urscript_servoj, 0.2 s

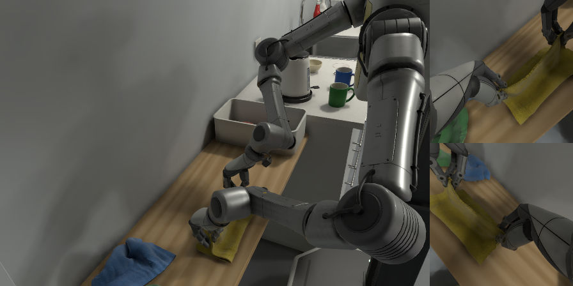R joints 68 0 -113 90 23 -67 120, 434 216 66, -9 6 -99, 96 27 -7, 0, tips 18 49 132, 27 60 135, 6 58 135, -11 54 131. L joints -7 65 -35 112 35 -34 31, 441 422 66, -9 -7 -99, -96 26 7, 0, tips 18 -48 133, 29 -57 135, 5 -57 136, -11 -51 131. Torso joints 925. Camera 139 1014 818, 35 -77 -54, -92 -38 -6
servoj([1.1821, 0.0000, -1.9728, 1.5681, 0.4056, -1.1730, 2.0995]) # right
rq_move(255) # right
set_thumb([0.018, 0.049, 0.132]) # right
set_index([0.027, 0.060, 0.135]) # right
set_middle([0.006, 0.058, 0.135]) # right
set_ring([-0.011, 0.054, 0.131]) # right
servoj([-0.1166, 1.1429, -0.6052, 1.9512, 0.6066, -0.5860, 0.5452]) # left
rq_move(255) # left
set_thumb([0.018, -0.048, 0.133]) # left
set_index([0.029, -0.057, 0.135]) # left
set_middle([0.005, -0.057, 0.136]) # left
set_ring([-0.011, -0.051, 0.131]) # left
set_torso([0.925])

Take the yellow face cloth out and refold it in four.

servoj([1.1756, -0.0019, -1.9831, 1.5311, 0.4015, -1.1394, 2.0954]) # right
set_thumb([0.021, 0.075, 0.118]) # right
set_index([0.022, 0.043, 0.128]) # right
set_middle([0.006, 0.049, 0.130]) # right
servoj([-0.0862, 1.1158, -0.6236, 1.9129, 0.6099, -0.5853, 0.5298]) # left
set_thumb([0.021, -0.075, 0.118]) # left
set_index([0.021, -0.041, 0.127]) # left
set_middle([0.006, -0.046, 0.130]) # left
set_ring([-0.011, -0.052, 0.131]) # left
